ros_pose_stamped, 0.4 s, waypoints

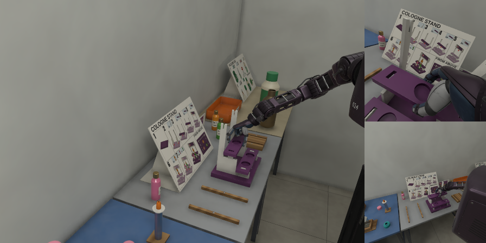R 416 -347 136, 17 32 -93, 87 -49 -1, 52, tips 13 8 104, 20 72 105, 5 72 105, -9 36 47, -19 35 43. Base. Camera 807 890 816, -10 -90 -42, -100 9 4
pose: {position: {x: 0.4158, y: -0.3471, z: 0.1357}, orientation: {x: -0.849, y: -0.495, z: -0.159, w: 0.099}}
gripper: {position: 0.0517}
thumb: {thumb_x: 0.0128, thumb_y: 0.0078, thumb_z: 0.1043}
index: {index_x: 0.0197, index_y: 0.0721, index_z: 0.1053}
middle: {middle_x: 0.0054, middle_y: 0.0721, middle_z: 0.1049}
ring: {ring_x: -0.0089, ring_y: 0.0361, ring_z: 0.0469}
little: {little_x: -0.0186, little_y: 0.0350, little_z: 0.0428}
base: {forward: 0.0000, left: 0.0000, turn_left: 0.000}

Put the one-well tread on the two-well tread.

pose: {position: {x: 0.4152, y: -0.3475, z: 0.1296}, orientation: {x: -0.846, y: -0.498, z: -0.162, w: 0.102}}
gripper: {position: 0.0369}
thumb: {thumb_x: 0.0136, thumb_y: 0.0187, thumb_z: 0.1035}
index: {index_x: 0.0200, index_y: 0.0663, index_z: 0.1053}
middle: {middle_x: 0.0054, middle_y: 0.0665, middle_z: 0.1042}
ring: {ring_x: -0.0086, ring_y: 0.0358, ring_z: 0.0470}
little: {little_x: -0.0181, little_y: 0.0346, little_z: 0.0428}
base: {forward: 0.0000, left: 0.0002, turn_left: 0.000}
